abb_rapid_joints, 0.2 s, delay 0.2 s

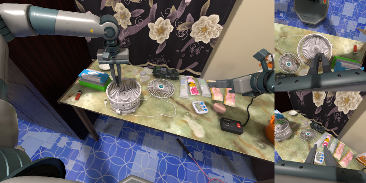R joints 79 59 -78 129 -120 59 40, 617 -187 214, 58 41 -71, 57 -82 0, 30. L joints 106 49 -108 114 -83 80 -97, 553 262 166, 0 0 -100, -35 94 0, 14. Torso joints 611. Base. Head 17 48. Camera 130 23 614, 63 20 -75, 30 -95 0
T_ROB_R: MoveAbsJ [79.3,59.4,-77.7,129.0,-119.8,59.1,40.3], vmax, fine, tool0;
T_ROB_R: g_MoveTo 30.2;
T_ROB_L: MoveAbsJ [105.8,48.8,-108.3,113.6,-83.0,80.2,-97.1], vmax, fine, tool0;
T_ROB_L: g_MoveTo 13.6;
Set_torso [610.8];
Set_base [0.0,0.0,0.0];
Set_head [17.4,48.1];

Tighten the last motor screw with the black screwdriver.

T_ROB_R: MoveAbsJ [79.2,59.4,-77.7,129.0,-119.9,59.1,40.3], vmax, fine, tool0;
T_ROB_L: MoveAbsJ [107.2,48.4,-110.3,113.5,-82.3,79.0,-36.2], vmax, fine, tool0;
T_ROB_L: g_MoveTo 0.3;
